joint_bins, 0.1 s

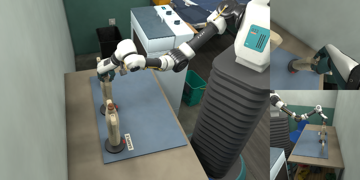R joints 45 16 73 -18 -92 24, 573 -458 272, -16 -18 -97, 74 -67 0, 9, tips 13 30 124, 15 64 126, 7 45 65, -10 42 57, -21 41 52. Torso joints 457. Base. Camera 1062 234 979, -52 -52 -68, -71 70 0

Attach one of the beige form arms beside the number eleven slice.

128 128 128 128 128 128 28 128 126 128 128 130 128 128 128 128 128 128 128 128 128 128 128 128 128 128
